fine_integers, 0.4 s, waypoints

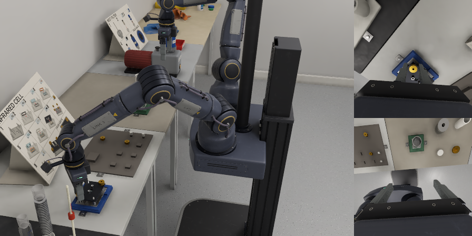R 329 -173 314, 0 0 -100, 0 -100 0, 110. L 478 490 45, 0 0 -100, 64 -77 0, 29. Base. Camera -25 1389 900, 17 -85 -50, -98 -20 1
32908,-17338,31413,31404,1,-31,11000,47810,48953,4528,29544,10618,-17,2864,0,0,0

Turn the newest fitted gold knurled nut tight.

32922,-17336,31404,31412,0,-9,11000,47830,48943,4568,21678,22699,-21,2863,-3,-7,-2
